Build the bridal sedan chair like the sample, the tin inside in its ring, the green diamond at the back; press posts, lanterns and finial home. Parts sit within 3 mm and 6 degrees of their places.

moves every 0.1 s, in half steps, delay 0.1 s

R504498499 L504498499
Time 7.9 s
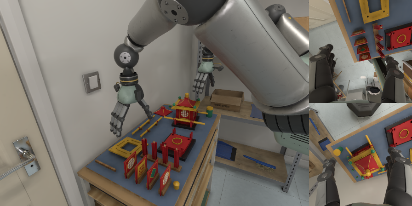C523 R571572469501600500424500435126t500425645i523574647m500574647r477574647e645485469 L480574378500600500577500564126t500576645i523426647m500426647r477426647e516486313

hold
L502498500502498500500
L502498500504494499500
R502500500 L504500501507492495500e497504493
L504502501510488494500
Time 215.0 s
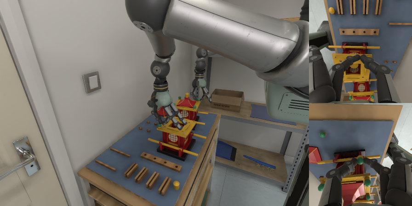C523 R572604508497599484592496461012t500484644i523579645m500514646r477587641e644509518 L506589409501600499417501556000t500508645i523401632m500492647r477400631e502486340

R484406443500466498500e468440488 L496520528t500495498i500505504m500508497r500506505
R479418430502466498500e460434485 L499514506t500496498i500504503m500505498r500505504
R476428418500466500500e454432479 Lr500502501
R474442410500466500500 Lt500497499
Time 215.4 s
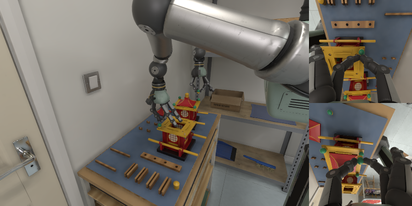C523 R569584497502599485599496484012t500484644i523579645m500514646r477587641e639497516 L505592418501600499418501557000t500507645i523406636m500493647r477405636e503488349

R473458405500466498500e436442473 L500498498i500497497m500504498
R470476399498466498500e427448469 Lt500498499r500496497
R466488398498468500500e423464470
R468502396498466500500e416482471
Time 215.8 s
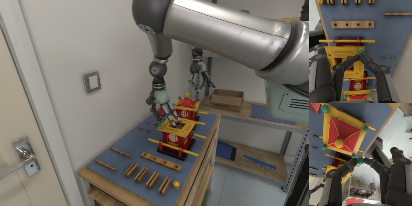C523 R563575477506599486599495510012t500484644i523579645m500514646r477587641e626484510 L504592418501600500418501557000t500507645i523409639m500493646r477409639e503488349

R469512394498466500500e412488465
R470522397498468500500e409496460 Li500495496
R470528401498468500500e406512462
R471538405496472499500
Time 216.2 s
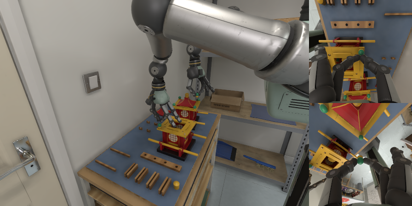C523 R556577455511599487594494535012t500484644i523579645m500514646r477587641e607480502 L504592417501600500418501557000t500507645i523409639m500493646r477407637e503488349

R472546407496478499500
R476550418498488502500
R479552432500494502500
R488546456
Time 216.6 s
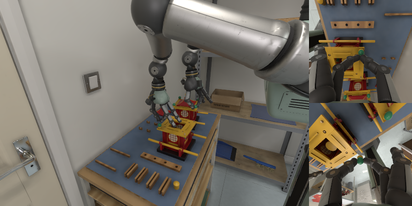C523 R549587435514598488586494550012t500484644i523579645m500514646r477587641e588486493 L504592417501600500418501557000t500507645i523409638m500493646r477407637e503488349

R497536479
R501520494
Lt500498498
R502498500 Lm500503498
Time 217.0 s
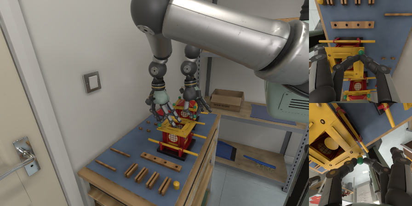C523 R547595428513598488586495551012t500484644i523579645m500514646r477587641e581491489 L504592417501600500418501557000t500507645i523409638m500493646r477406637e503488349

hold
L502498498t500498499
hold
hold
R503500503 L504498501
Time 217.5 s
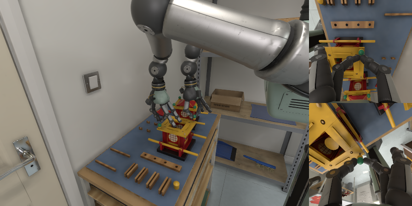C523 R547595429513598488586495551012t500484644i523579645m500514646r477587641e581491489 L504592417501600500418501557000t500508644i523409638m500493646r477406637e503488349

hold
hold
R502498498
hold
R502500498 L502502498
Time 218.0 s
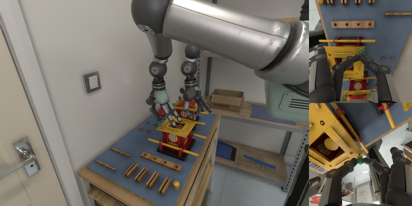C523 R547595429513598488586495551012t500484644i523579645m500514646r477587641e582491489 L504591418501600500418501557000t500508644i523409638m500493646r477406637e503488350

R500506498502500502500 L502506498
R500510498 L502510498
R502508498 L502512498
R502508498 L502510498
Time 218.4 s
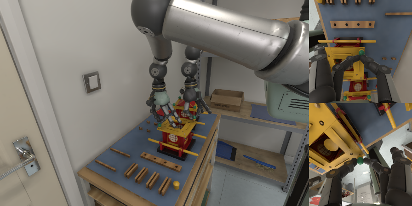C523 R547597429512599488586495551012t500484644i523579645m500514646r477587641e581492489 L505593417501600500418501557000t500508644i523409638m500493646r477406637e503489350

R502508498 L500506498
R502508500 L500504498
R502506500 L502502498
R502504498 L502502498
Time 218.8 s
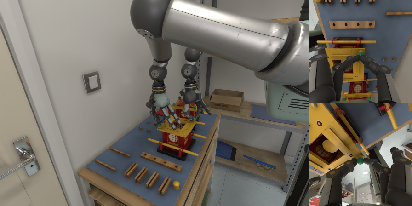C523 R547599429512599488586495551012t500484644i523579645m500514646r477587641e581493489 L504595417501600500418501557000t500508644i523409638m500493646r477406637e502490350

hold
hold
R502504498 L502504498t500496498i500495496m500507497r500497498
R502508498t500523489i500500499m500467481r500502498 L502508498t500498499m500503499r500498498
R502512498t500528484m500459473 L502512498t500495498m500507497r500497497
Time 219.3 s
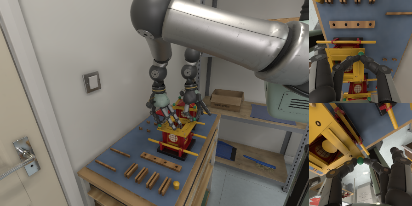C523 R547599429512599488586496551012t500484644i523579645m500514646r477587641e580494489 L504595417501600500418500557000t500508644i523408638m500493646r477406637e502490350

R502514498t500528484 L502514498i500494495r500497498
R502516500i500500501m500459473r500503498 L502516498m500508497r500500499
R502518500 L503518497i500494495
hold
